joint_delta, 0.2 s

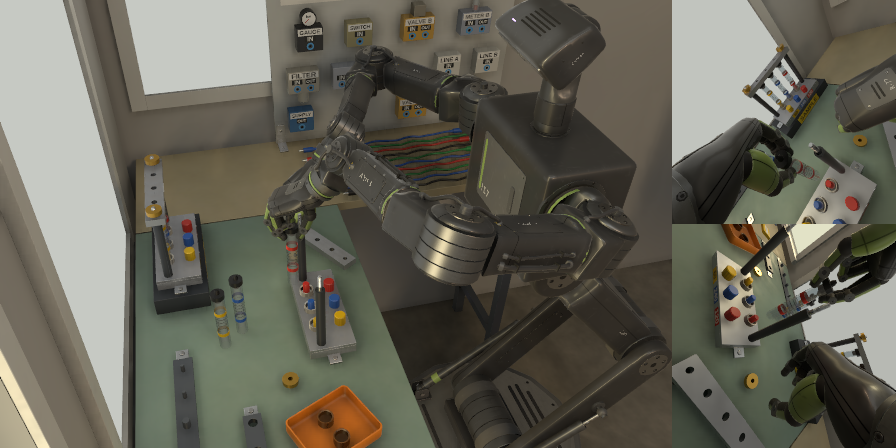R joints 85 64 -88 130 -127 59 -156, 451 -196 97, 27 -21 -94, 70 71 4, 23, tips 15 20 124, 15 73 125, 7 43 74, -10 40 66, -21 39 59. L joints 113 18 -102 102 74 -61 67, 488 -52 190, 4 -2 -100, -90 44 -5, 14, tips 15 -31 124, 24 -60 125, 6 -59 125, -10 -42 56, -22 -41 51. Torso joints 366. Base. Camera 625 874 959, -18 -76 -63, -97 24 0

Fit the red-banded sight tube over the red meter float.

R500500500500500500500499t500500500i500500500m500500499r500500500l500500500 L520489497542487457597486t501486496i499507498m501506497r500500500l500500500 B500500500
